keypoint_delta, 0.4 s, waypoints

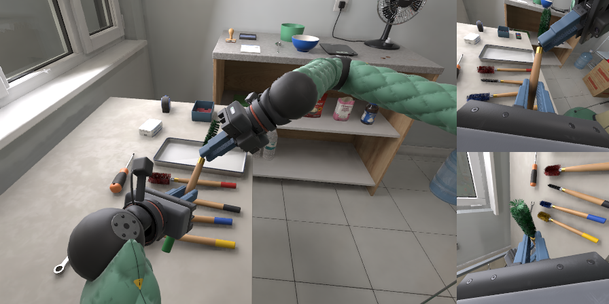R -29 324 435, -76 65 -4, 61 73 30, 11. L -68 377 365, 35 42 84, 92 0 -38, 16. Camera 577, 3 59 81, 100 -4 0

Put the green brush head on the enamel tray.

R516521513485467480463454480 L501501501483499507512499494
